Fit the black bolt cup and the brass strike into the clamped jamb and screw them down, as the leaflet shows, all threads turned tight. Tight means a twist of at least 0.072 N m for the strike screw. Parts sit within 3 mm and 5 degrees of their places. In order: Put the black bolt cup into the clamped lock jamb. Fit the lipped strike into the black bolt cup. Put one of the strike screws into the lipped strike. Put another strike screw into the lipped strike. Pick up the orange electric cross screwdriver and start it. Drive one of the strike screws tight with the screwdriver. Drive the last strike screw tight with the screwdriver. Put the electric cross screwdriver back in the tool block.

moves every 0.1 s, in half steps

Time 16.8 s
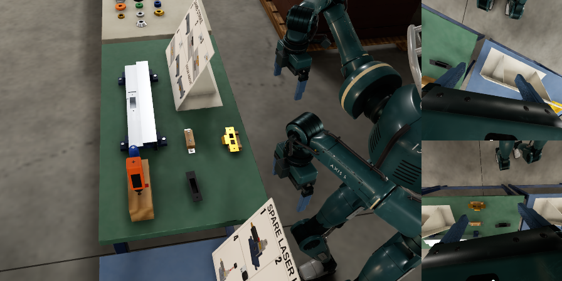C547 R560685473501600500538500407110e595646537 L552702392500600501538500408110e603658337

hold
R500494500 L500494500
R500482500e500482500 L500482500e500482500
R500464500e500464500 L500464500e500464500
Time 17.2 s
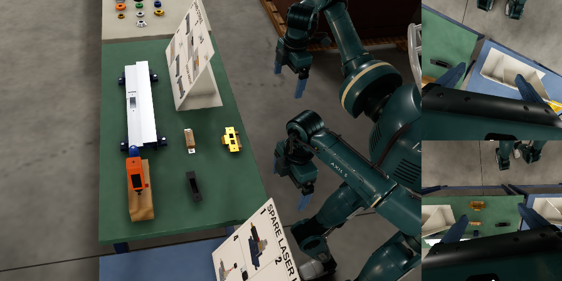C547 R560684473501600500538500407110e595645537 L552700392500600501538500408110e603656338

R500452500e500452500 L500450500e500452500
R500446500e501450497 L500446500e501450502
R500448500e502452499 L500450500e501452502
R500454500e500456500 L500456500e500456500
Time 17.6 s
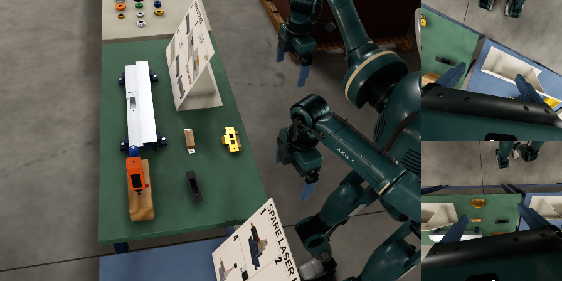C547 R560671473501600500538500407110e595635537 L552688392500600501538500408110e603646338

R500458500e500458500 L500458500e500458500
R500466500e498460501 L500464500e499460498
R500478500e498470504 L500478500e499470498
hold
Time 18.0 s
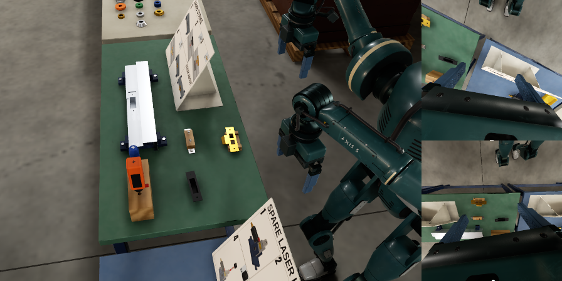C547 R560665473501600500538500407110e595627537 L552682392500600500538500408110e603638338

hold
hold
hold
hold
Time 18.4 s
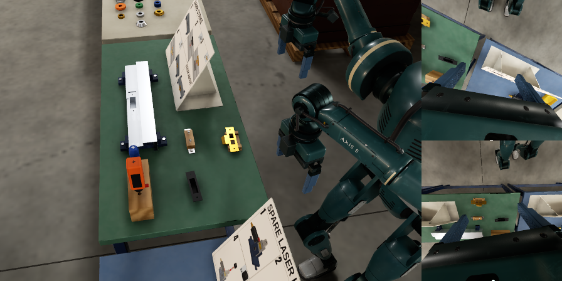C547 R560666473501600500538500407110e595627537 L552682392500600501538500408110e603638337

B500499504
R500500500 B501497514
B502494528
B503491542
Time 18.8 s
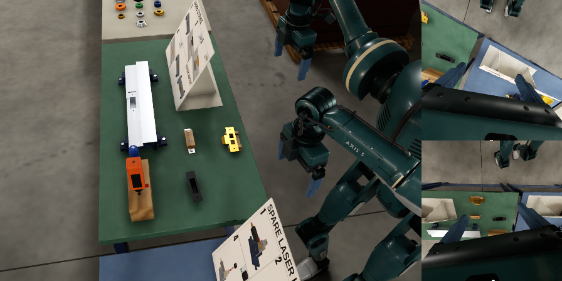C547 R557665469501600500543500410110e590627536 L553682388500600501543500410110e606638336

B503489555
B504487564
B505485571
B506484576
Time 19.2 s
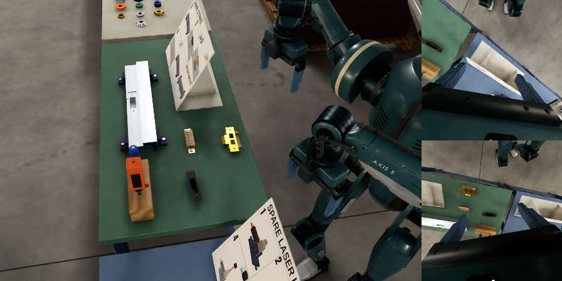C547 R547665454501600500559500419110e569626527 L559682374500600501559500419110e620638333

B506484578
B505484576
B505485571
B504487564
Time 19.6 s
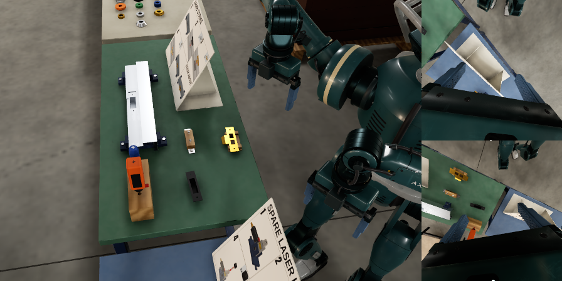C547 R540665436501600500575500434110e545626511 L569682360500600501575500434110e637638333

B504489556
B503491545
B502494530
B501497516
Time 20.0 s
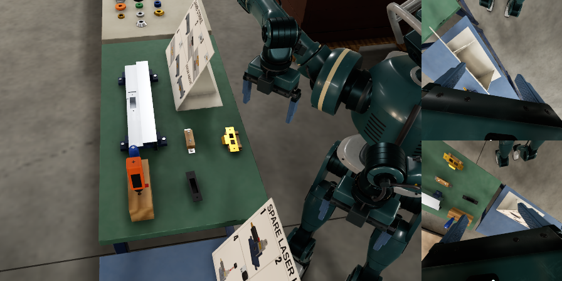C547 R538666425501600501582500443110e532626498 L575682352500600501582500443110e647638335

hold
hold
hold
hold
R498502501
